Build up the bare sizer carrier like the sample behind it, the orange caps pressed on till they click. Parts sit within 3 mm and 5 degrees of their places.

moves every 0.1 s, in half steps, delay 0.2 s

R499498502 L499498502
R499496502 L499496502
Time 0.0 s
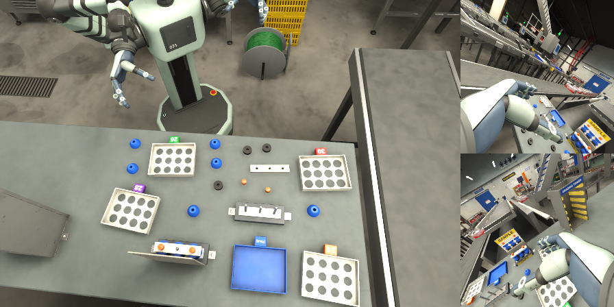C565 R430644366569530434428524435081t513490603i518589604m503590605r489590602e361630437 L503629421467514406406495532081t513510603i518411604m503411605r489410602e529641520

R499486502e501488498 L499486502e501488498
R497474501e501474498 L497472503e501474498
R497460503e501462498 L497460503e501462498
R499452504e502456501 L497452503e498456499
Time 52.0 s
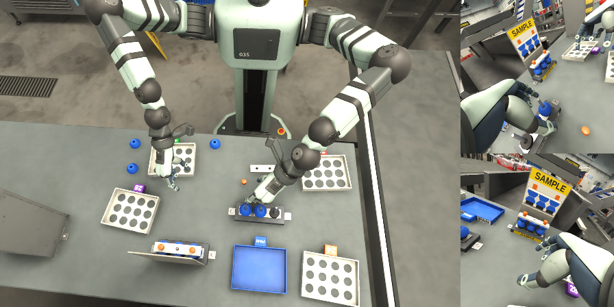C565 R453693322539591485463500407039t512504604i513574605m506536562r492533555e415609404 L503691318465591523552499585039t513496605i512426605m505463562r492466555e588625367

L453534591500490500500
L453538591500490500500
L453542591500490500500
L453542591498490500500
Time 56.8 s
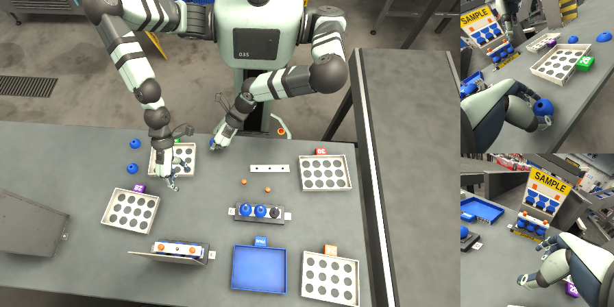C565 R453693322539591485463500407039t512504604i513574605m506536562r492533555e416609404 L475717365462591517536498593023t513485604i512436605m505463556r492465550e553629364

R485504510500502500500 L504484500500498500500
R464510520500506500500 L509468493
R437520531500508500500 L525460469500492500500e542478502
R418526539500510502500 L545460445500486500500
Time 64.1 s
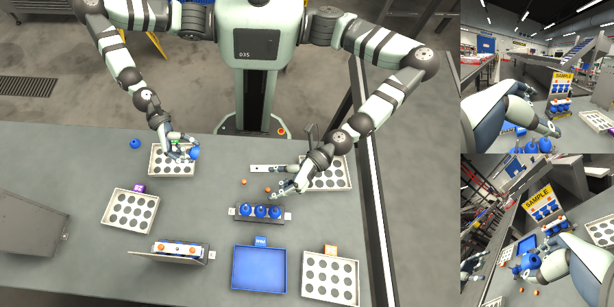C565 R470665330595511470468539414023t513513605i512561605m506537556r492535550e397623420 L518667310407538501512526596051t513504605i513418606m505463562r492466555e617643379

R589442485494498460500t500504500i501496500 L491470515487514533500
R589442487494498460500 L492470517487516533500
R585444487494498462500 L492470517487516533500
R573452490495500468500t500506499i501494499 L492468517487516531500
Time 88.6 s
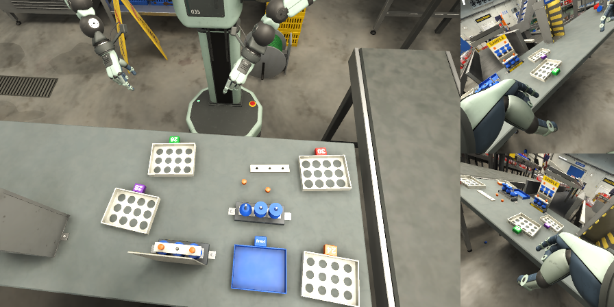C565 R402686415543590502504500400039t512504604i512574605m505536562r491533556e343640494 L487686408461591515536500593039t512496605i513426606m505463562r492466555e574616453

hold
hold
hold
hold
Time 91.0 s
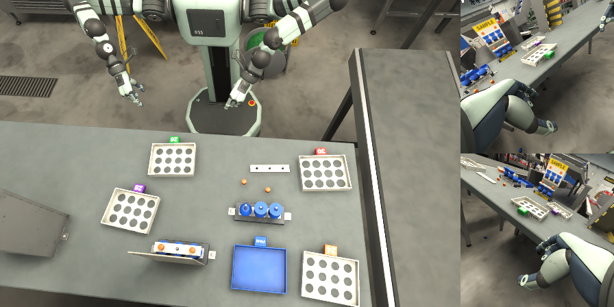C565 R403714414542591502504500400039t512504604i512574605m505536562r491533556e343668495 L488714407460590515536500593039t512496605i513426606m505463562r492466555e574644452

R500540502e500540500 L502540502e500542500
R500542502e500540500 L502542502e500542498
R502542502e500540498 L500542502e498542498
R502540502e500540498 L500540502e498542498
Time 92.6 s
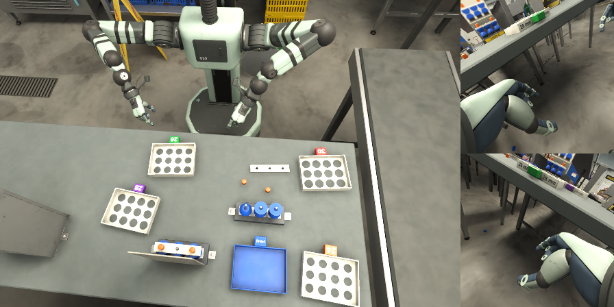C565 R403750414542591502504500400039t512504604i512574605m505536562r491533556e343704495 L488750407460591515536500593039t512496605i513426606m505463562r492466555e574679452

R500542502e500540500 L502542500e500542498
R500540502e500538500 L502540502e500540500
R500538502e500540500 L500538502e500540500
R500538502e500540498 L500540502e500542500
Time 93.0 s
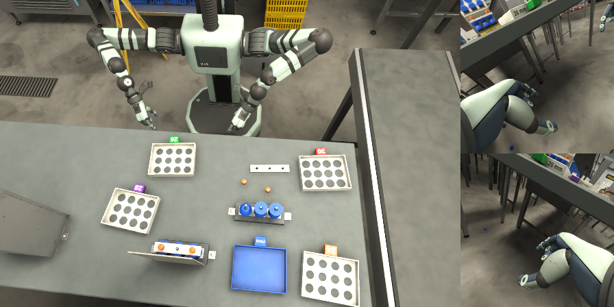C565 R403759414542591502504500400039t512504604i512574605m505536562r491533556e343713495 L488759407460591515536500593039t512496605i513426606m505463562r492466555e574688452

R500542502e500542498 L500542502e500544498
R500540500e500540498 L502542502e500542500
R502538502e500538498 L502538502e500540500
R502532502e500536498 L500532502e500536502
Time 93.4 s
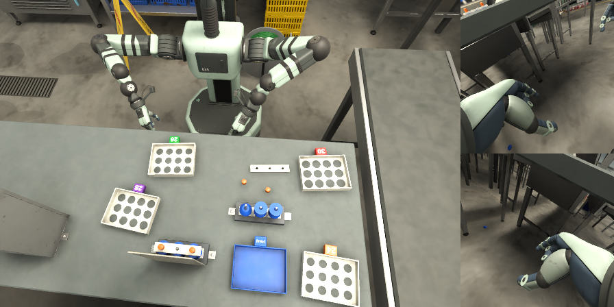C565 R403769414542591502504500400039t512504604i512574605m505536562r491533556e343722495 L488768407460590515536500593039t512496605i513426606m505463562r492466555e574697452

R500526502e502534500 L500526502e498534504
R500518500e502524500 L500520500e498526504
R500512502e500514498 L500512500e500516500
hold
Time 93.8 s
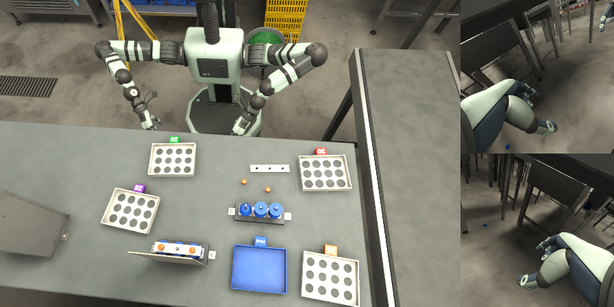C565 R403774414542591502504500400039t512504604i512574605m505536562r491533556e343729495 L488774407460591515536500593039t512496605i513426606m505463562r492466555e574704453

hold
hold
hold
L502502502
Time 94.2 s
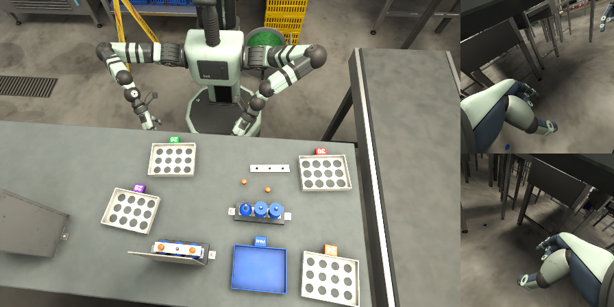C565 R403775414542591502504500400039t512504604i512574605m505536562r491533556e343729495 L488775407460591515536500593039t512496605i513426606m505463562r492466555e574705452

R502506500e500504498 L502506502e500506500
R502514500e500512498 L500514502e500514500
R500522502e500522500 L500520502e498522498
R500526502e500528500 L500528502e500528498
R500534502e500534500 L500534502e500536498
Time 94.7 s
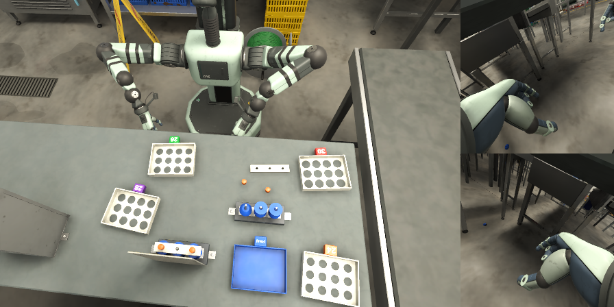C565 R403778414542591502504500400039t512504604i512574605m505536562r491533556e343732495 L488778407460591515536500593039t512496605i513426606m505463562r492466555e574708452

R500540500e500540498 L500540500e500540498
R500546500e500542498 L502546500e500544496
R500548502e500542500 L502548502e500544496
R500546502e500542500 L500546502e500544498
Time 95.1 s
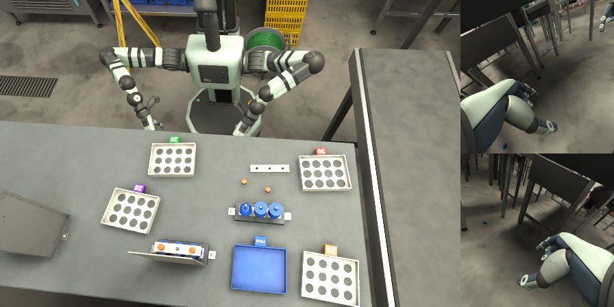C565 R403786414542591502504500400039t512504604i512574605m505536562r491533556e343740494 L488785407460590515536500593039t512496605i513426606m505463562r492466555e574716452

R500542502e500544500 L500544502e498544498
R502542502e500542498 L500544500e500544498
R502544502e500542498 L502542500e500544498
R500540502e500540498 L500538502e500540500
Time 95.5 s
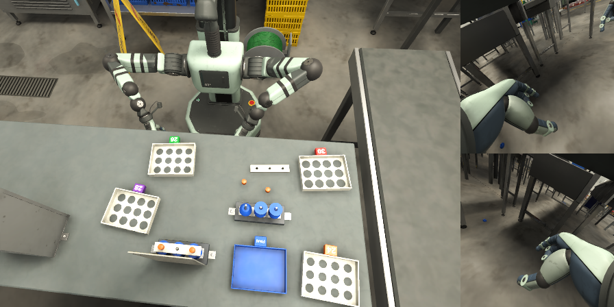C565 R403796414542591502504500400039t512504604i512574605m505536562r491533556e343750495 L488795407460591515536500593039t512496605i513426606m505463562r492466555e574725452

R500538502e500540500 L500540502e500540500
R500540500e500540500 L500542502e498542498
R500540500e500540498 L502542500e500542500
R500540502e500540500 L500538500e500542500
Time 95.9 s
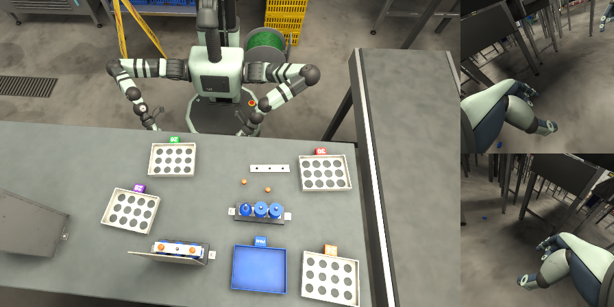C565 R403805414542591502504500400039t512504604i512574605m505536562r491533556e343758495 L488804407460591515536500593039t512496605i513426606m505463562r492466555e574734452

R500542502e500542500 L500540502e500544500
R500544502e500544498 L500544502e500544498
R500542500e500542498 L502544500e500542498
R502540500e500540498 L500540500e500542498
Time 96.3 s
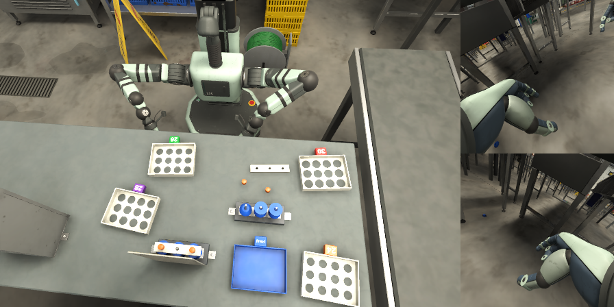C565 R403815414542591502504500400039t512504604i512574605m505536562r491533556e343768495 L488815407460590515536500593039t512496605i513426606m505463562r492466555e574743452

R502538502e500540498 L500538502e500542500
R500538502e500540500 L500540502e500540500
R500538502e500540500 L502540502e500540500
R500538500e500538500 L500538500e500540500
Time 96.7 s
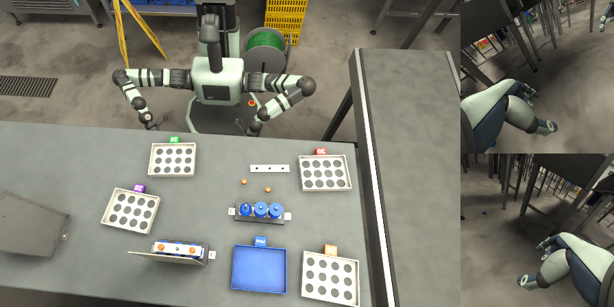C565 R403823414542591502504500400039t512504604i512574605m505536562r491533556e343776495 L488822407460591515536500593039t512496605i513426606m505463562r492466555e574752452

R500542500e500540500 L500540500e500542498
R500540500e500540500 L500540500e500542498
R500538502e500540500 L500540502e500540500
R500538502e500540500 L500540502e500540500
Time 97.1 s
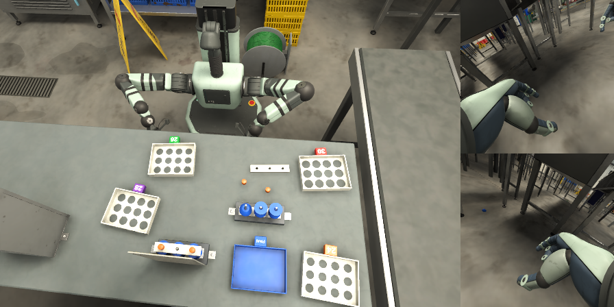C565 R403832414542591502504500400039t512504604i512574605m505536562r491533556e343785495 L488831407460591515536500593039t512496605i513426606m505463562r492466555e574761451

R500542502e500542498 L500542502e500542500
R500542500e500542498 L500542500e500542500
R500542500e500544498 L502542500e500544500
R502542502e500542498 L502542500e500544500
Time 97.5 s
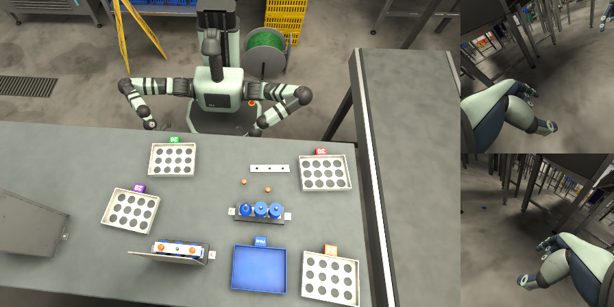C565 R403840414542591502504500400039t512504604i512574605m505536562r491533556e343794495 L488840407460590515536500593039t512496605i513426606m505463562r492466555e574770452

R502542502e500542500 L500542502e500544498
R500542500e500542500 L500542502e500542498
R500540500e500540500 L500538500e500540500
R500538500e500540500 L500538500e500540500
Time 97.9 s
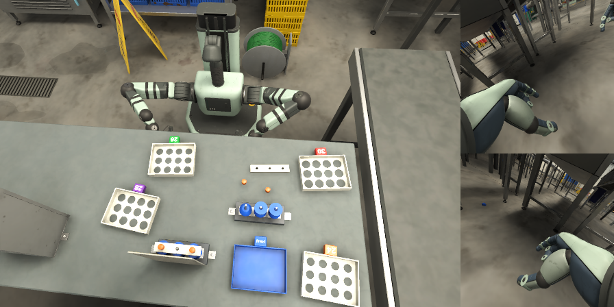C565 R403849414542591502504500400039t512504604i512574605m505536562r491533556e343803494 L488849407460591515536500593039t512496605i513426606m505463562r492466555e574779452

R500538502e500540500 L500538500e500540500
R500538502e500540500 L500540502e500542500
R500534502e500540500 L500536502e500540502
R500530500e502538498 L500530500e501538506
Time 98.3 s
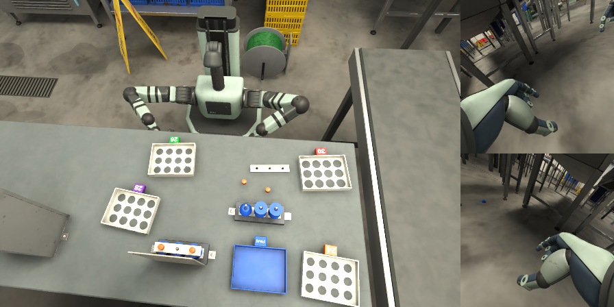C565 R403858414542591502504500400039t512504604i512574605m505536562r491533556e343812495 L488858407460590515536500593039t512496605i513426606m505463562r492466555e574788452

R500522500e500528498 L500520500e500528504
R500512500e500516500 L500512500e500516500
L500506502
hold
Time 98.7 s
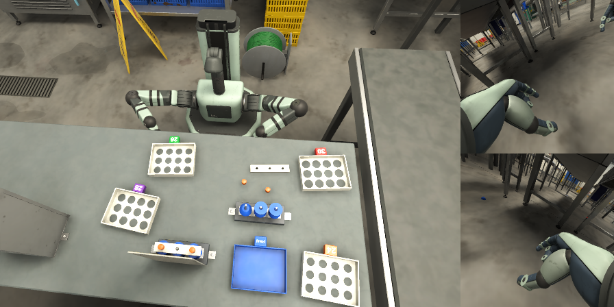C565 R403864414542591502504500400039t512504604i512574605m505536562r491533556e343818495 L488863407460591515536500593039t512496605i513426606m505463562r492466555e574794452

R502502502
hold
hold
L502500500
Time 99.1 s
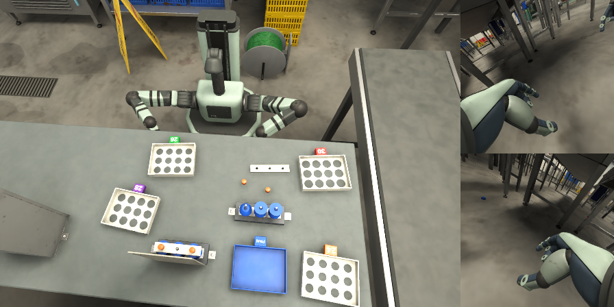C565 R403864414542591502504500400039t512504604i512574605m505536562r491533556e343818494 L488864407460591515536500593039t512496605i513426606m505463562r492466555e574794452

B501500503
L500500500 B505499509
B510498519
B514497528
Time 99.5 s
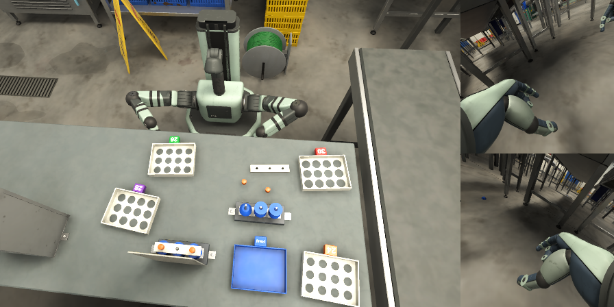C565 R404864412542591503506500400039t512504604i512574605m505536562r491533556e343818493 L489864406460591514534500594039t512496605i513426606m505463562r492466555e575794453

B518496537
R500498500 B522495544
B526495552
B530495559
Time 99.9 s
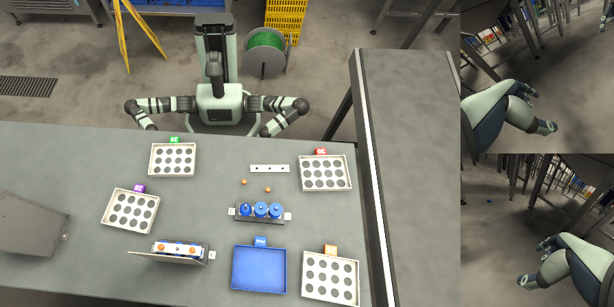C565 R412864399542591507516500401039t512504604i512574605m505536562r491533556e344818472 L497864402459591511525500597039t512496605i513426606m505463562r492466555e578794456

B532494565
B535494571
B537493575
B539493579
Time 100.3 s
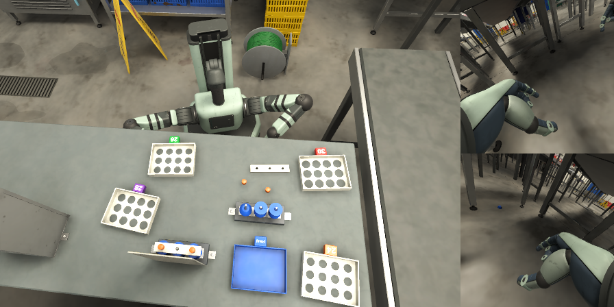C565 R431864377540591515534500406039t512504604i512574605m505536562r491533556e350818436 L514864396458591503506500600039t512496605i513426606m505463562r492466555e583794464

B541493581
B542494583
B542494585
B541493583
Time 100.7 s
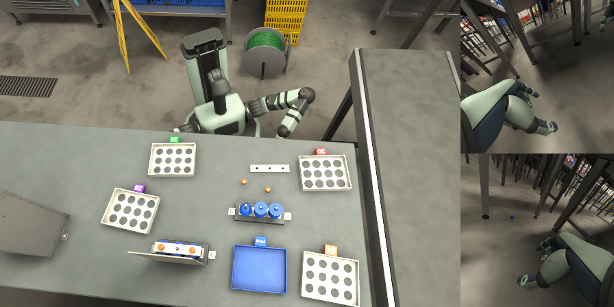C565 R465864352534591525558500419039t512504604i512574605m505536562r491533556e368818392 L540864392458591491479500598039t512496605i513426606m505463562r492466555e588794476

B540493581
B539493579
B538494577
B537494574
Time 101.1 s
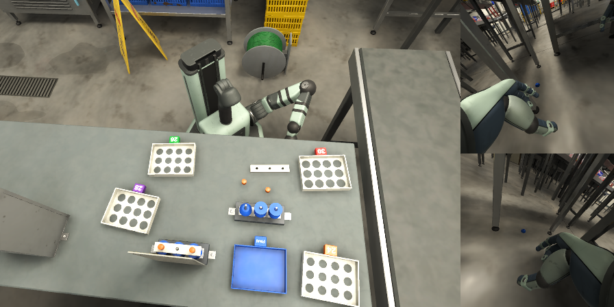C565 R495864340528591531574500433039t512504604i512574605m505536562r491533556e396818354 L560864395461591483459500591039t512496605i513426606m505463562r492466555e589794488

B534494568
B530494561
B526495554
B523496547
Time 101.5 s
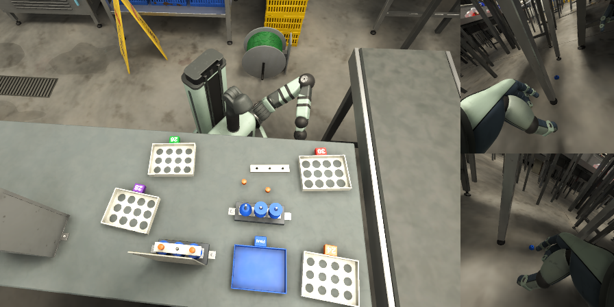C565 R526864334521591537586500449039t512504604i512574605m505536562r491533556e426818328 L579864401466591475441500581039t512496605i513426606m505463562r492466555e588794498

B520496539
B516497531
B511497522
B506498514
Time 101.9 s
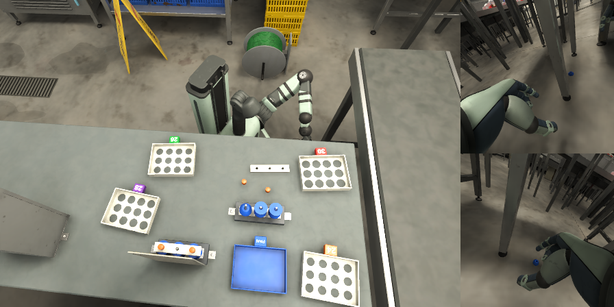C565 R545864334517591539592500460039t512504604i512574605m505536562r491533556e447818315 L589864407469591471432500573039t512496605i513426606m505463562r492466555e587794504

hold
hold
hold
hold
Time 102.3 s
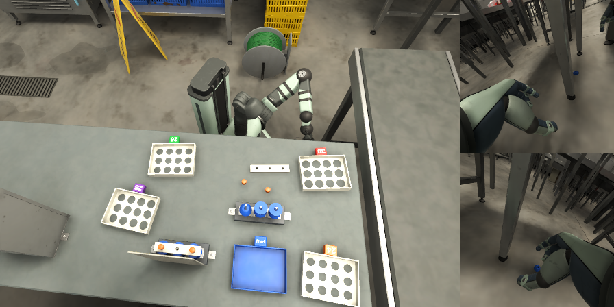C565 R549864334516591539593500462039t512504604i512574605m505536562r491533556e451818313 L591864408470591470430500572039t512496605i513426606m505463562r492466555e586794505

hold
R504508495500502500500
R512524486
R523546472500506500500
R532566460500510500500
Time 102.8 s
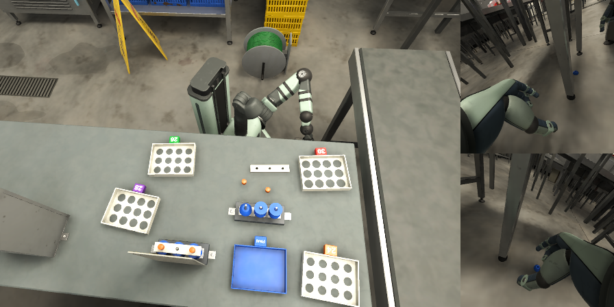C565 R549866333516591539592500461039t512504604i512574605m505536562r491533556e452818313 L591864408470591470430500572039t512496605i513426606m505463562r492466555e586794505

R540580453499512498500
R542586449499512498500
R542586449500512500500
R542586449500512500500
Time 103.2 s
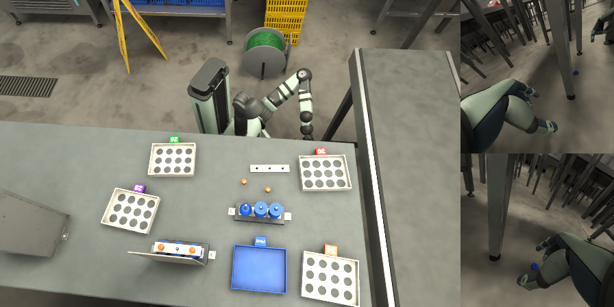C565 R557880325519591538589500455039t512504604i512574605m505536562r491533556e461816311 L591864408470591470430500572039t512496605i513426606m505463562r492466555e586794505

R542586449499512498500
R543584451499512498500
R543586451499512498500
R543584451499512498500
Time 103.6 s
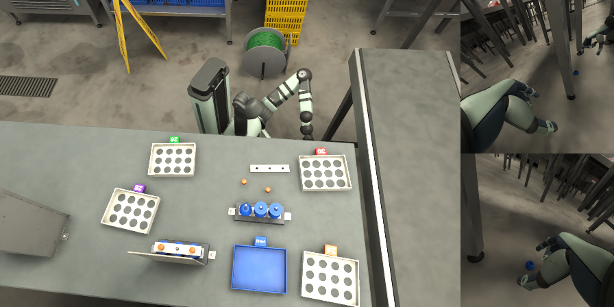C565 R567901312522591536585501447039t512504604i512574605m505536562r491533556e476819309 L591864408470591470430500572039t512496605i513426606m505463562r492466555e586794505

R541586452499512498500
R541586452499512498500
R533582462499512498500
R522578475500512500500
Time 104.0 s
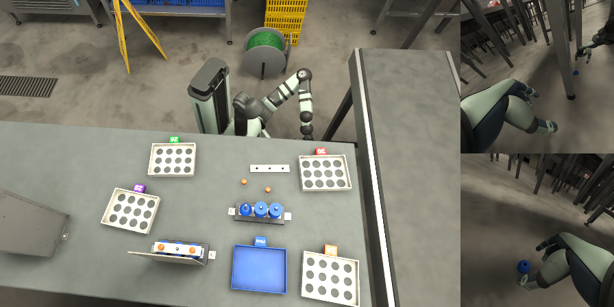C565 R576920302525591534580500440039t512504604i512574605m505536562r491533556e492829309 L591864408470591470430500572039t512496605i513426606m505463562r492466555e586794505

R512560488500508500500
R505534497
R502510499499502498500
hold
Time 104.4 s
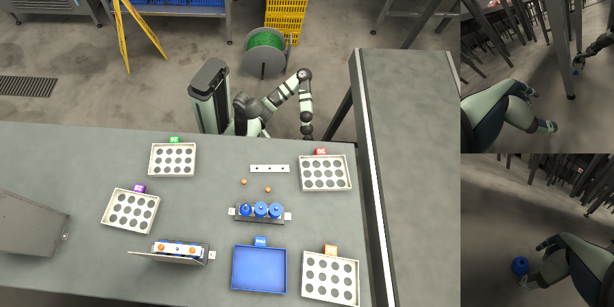C565 R579933298527591533577501436039t512504604i512574605m505536562r491533556e500839312 L591864408470591470430500572039t512496605i513426606m505463562r492466555e586794505

R498498501
hold
Rt500502500i500499500
R502508503
R508522509501500502500t501506500i501494500r500500499
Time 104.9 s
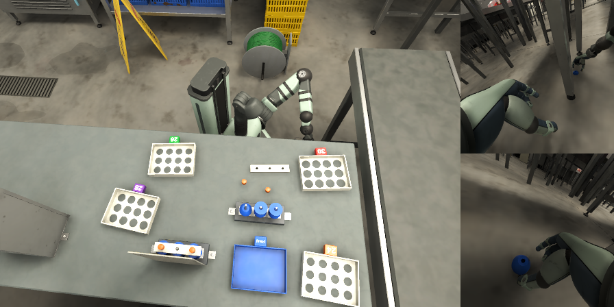C565 R579933298528591532576500435039t512504604i512574605m505536562r491533556e500840312 L591864408470591470430500572039t512496605i513426606m505463562r492466555e586794505

R511530514t500502500i500497500
R512528512t500503500i500497500
R507522508
R503510505r500500501
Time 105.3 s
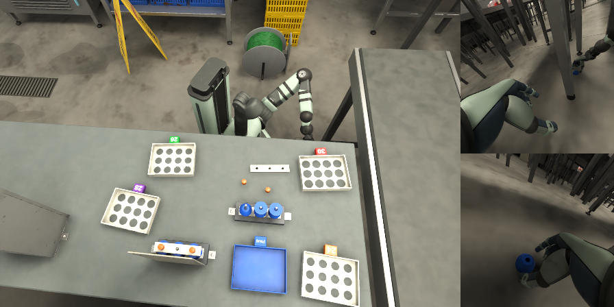C565 R581938300527591533576501435033t513508604i513570605m505536562r491533555e503844314 L591864408470590470430500572039t512496605i513426606m505463562r492466555e586794505

R501502502500498500500
hold
hold
Rt500501500i500499500
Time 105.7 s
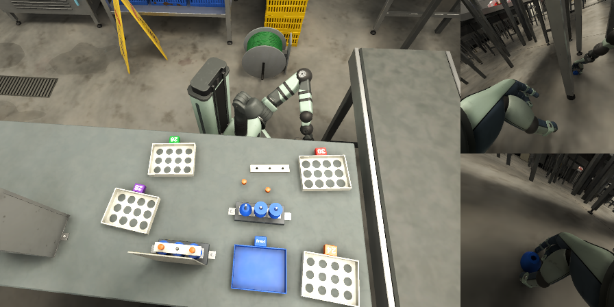C565 R581941301526591533577501436031t513509604i512570605m505536562r491533556e504845315 L591864408470591470430500572039t512496605i513426606m505463562r492466555e586794505

Rt500504500i500496500
R500502500t500508500i500492500
Rt500510500i500489500
Rt500511500i500488500
Rt500499500i500497500
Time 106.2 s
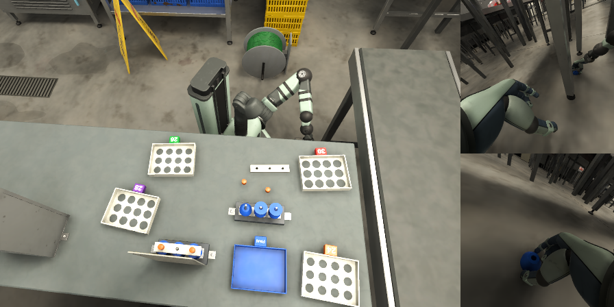C565 R582940301527591533577501436022t513516604i512565606m505536562r491533556e504845315 L591864408470590470430500572039t512496605i513426606m505463562r492466555e586794505

Rt500503500i501495499m500500499r500500499
R497498502t501508499i502491498m500500497r500500497
R497490502t501511498i502488498
R500484500t501509498i501490498m500500497
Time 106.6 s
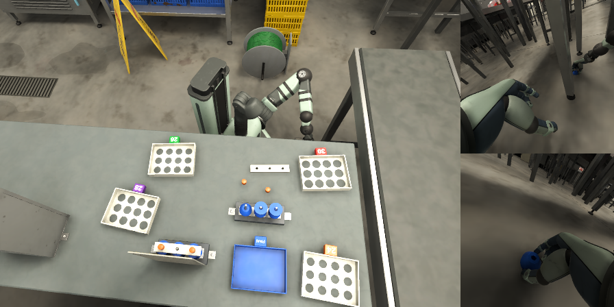C565 R581940301526591533577501436022t513515605i513564605m506536561r491533555e504845315 L591864408470590470430500572039t512496605i513426606m505463562r492466555e586794505

R502482499t500507499i500492499m500500497r500500498
R500488500t500505499i500494499r500500498
R498492501m500500498r500500498
Rm500501498r500501498
